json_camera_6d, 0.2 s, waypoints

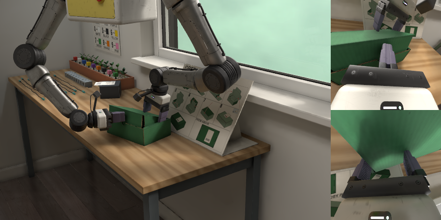R -45 15 1687, -17 86 48, -70 -45 56, 80. L -179 27 1650, 95 -9 30, 31 29 -91, 0. Base. Camera 1421, -3 -95 -31
{"right": {"position": [-0.045, 0.015, 1.687], "rotation": [-0.695, 0.244, -0.676, -0.699, -0.449, 0.557], "gripper": 0.080}, "left": {"position": [-0.179, 0.027, 1.650], "rotation": [0.000, -0.953, -0.302, 0.311, 0.287, -0.906], "gripper": 0.000}, "base": [0.000, 0.000, 0.000]}

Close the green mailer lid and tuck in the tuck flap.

{"right": {"position": [-0.046, 0.019, 1.687], "rotation": [-0.695, 0.249, -0.674, -0.705, -0.418, 0.573], "gripper": 0.094}, "left": {"position": [-0.212, 0.022, 1.640], "rotation": [0.010, -0.946, -0.323, 0.320, 0.309, -0.896], "gripper": 0.030}, "base": [0.000, 0.000, 0.000]}
